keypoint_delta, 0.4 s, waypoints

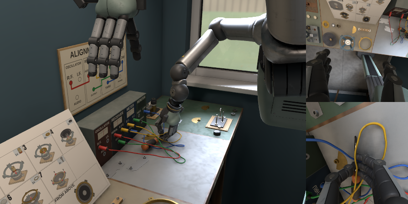R 47 597 1105, -27 95 17, 79 32 -53, 0, tips 0 -7 143, 23 3 145, 0 6 146, -23 2 145. L -64 128 556, 0 100 0, 36 0 93, 126, tips 0 76 145, 23 -74 147, 0 -74 147, -23 -74 147. Base. Camera 622, 0 37 93, 100 0 0

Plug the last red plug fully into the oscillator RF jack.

R523514488450470521448479525t500509496i500495498m500494497r500498499 L500500500 B500500500
